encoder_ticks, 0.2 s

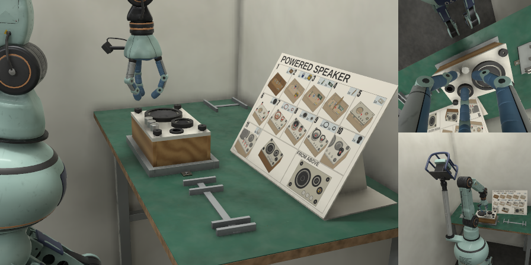R joints 13 -14 135 3 48 -49, 257 -61 179, 1 -1 -100, 82 57 0, 33, tips 0 -24 147, 21 12 147, -21 13 146. Torso joints 209. Base. Camera -30 -1246 481, 33 89 -32, 94 -34 0
2197,1890,3584,2079,2599,1485,33,0,-24,147,21,12,147,-21,13,146,209,0,0,2048

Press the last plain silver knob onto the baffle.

2200,1818,3580,2077,2679,1486,70,0,-43,146,37,22,146,-38,22,146,209,0,0,2048
